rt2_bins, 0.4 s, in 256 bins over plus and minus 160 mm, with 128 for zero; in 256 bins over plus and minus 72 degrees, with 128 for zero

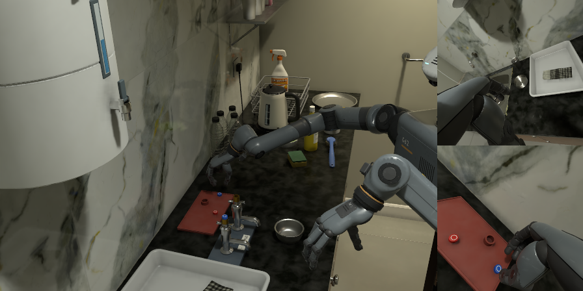R 642 -471 939, 1 0 -100, 95 -33 0, 27, tips 17 25 123, 25 69 125, 6 69 124, -13 40 66. L 523 306 1208, 0 0 -100, -100 0 0, 96, tips 17 13 122, 29 -106 123, 6 -107 125, -18 -107 121. Base. Camera 890 1052 1895, -14 -88 -46, -98 19 -5

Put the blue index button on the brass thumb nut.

0 128 124 125 128 128 127 182 128 128 128 128 128 128 128 128 128 128 128 128 128 128 128 128 128 128 0 128 128 128 128 128 128 128 128 128 128 128 128 128 128 128
